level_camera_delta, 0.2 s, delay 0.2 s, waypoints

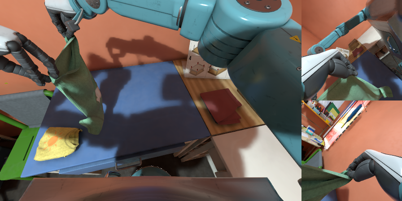R -282 174 395, -44 87 21, -79 -49 38, 0, tips 14 44 122, 21 51 125, 4 53 124. L -237 174 178, 17 98 4, -95 18 -24, 0, tips 10 -49 122, 20 -37 120, 5 -56 128. Base. Head 0 55. Camera 1315, 0 82 58, 100 0 0

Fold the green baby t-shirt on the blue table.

R524516505499501497500t506528485i498479489m501490495 L524515505499501504500t509471484i498511493m500519490 B500500500 E496499
